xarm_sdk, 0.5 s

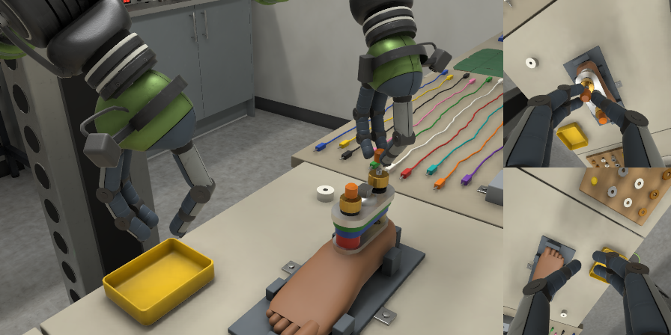R 530 -270 199, 0 0 -100, -85 -52 0, 17, tips 0 -17 145, 12 16 147, -12 16 147. L 615 36 185, -3 2 -100, 84 -54 -3, 9, tips 0 14 145, 12 -13 147, -12 -13 147. Base. Camera 865 -500 464, -60 65 -47, 75 66 -4
right.set_servo_cartesian([530.1, -270.1, 199.0, -180.0, -0.2, -58.6])
right.set_gripper_position(111)
right.move_thumb(0.0, -17.3, 145.2)
right.move_index(11.5, 16.4, 146.9)
right.move_middle(-11.5, 16.4, 146.9)
left.set_servo_cartesian([614.5, 35.6, 184.6, -178.2, 0.1, 57.4])
left.set_gripper_position(64)
left.move_thumb(0.0, 13.7, 145.1)
left.move_index(11.5, -13.0, 146.5)
left.move_middle(-11.5, -12.6, 146.5)
base.move(0.0, 0.0, 0.0)

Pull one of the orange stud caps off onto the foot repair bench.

right.set_servo_cartesian([529.6, -270.1, 199.2, -180.0, -0.2, -58.6])
right.set_gripper_position(113)
right.move_thumb(0.0, -17.5, 146.0)
right.move_index(11.5, 16.7, 147.0)
right.move_middle(-11.5, 16.7, 147.0)
left.set_servo_cartesian([531.2, 28.7, 166.0, -178.2, 0.0, 40.2])
left.set_gripper_position(52)
left.move_thumb(0.0, 13.2, 144.8)
left.move_index(11.5, -11.3, 146.0)
left.move_middle(-11.5, -13.3, 146.8)
base.move(0.0, -0.1, 0.0)
